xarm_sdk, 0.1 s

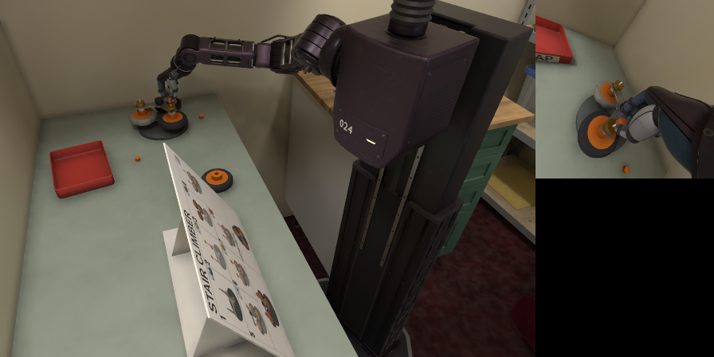R 197 -679 128, 0 0 -100, 39 -92 0, 6, tips 12 31 104, 19 49 105, 4 49 104, -8 34 49, -18 34 44. Base. Camera 629 372 746, -47 -60 -65, -80 61 2
arm.set_servo_cartesian([196.5, -679.0, 128.3, -180.0, -0.1, 22.9])
arm.set_gripper_position(60)
arm.move_thumb(12.2, 30.8, 103.5)
arm.move_index(19.4, 49.4, 105.2)
arm.move_middle(4.4, 48.8, 104.4)
arm.move_ring(-7.9, 33.7, 48.9)
arm.move_little(-17.7, 33.7, 44.1)
base.move(0.0, 0.0, 0.0)

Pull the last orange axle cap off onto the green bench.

arm.set_servo_cartesian([196.6, -679.0, 135.7, -179.9, 0.0, 22.9])
arm.set_gripper_position(0)
arm.move_thumb(14.6, 48.5, 95.7)
arm.move_index(17.6, 39.0, 101.3)
arm.move_middle(4.9, 40.7, 100.4)
arm.move_ring(-7.9, 34.4, 47.6)
arm.move_little(-17.7, 34.3, 43.6)
base.move(0.1, 0.0, 0.0)
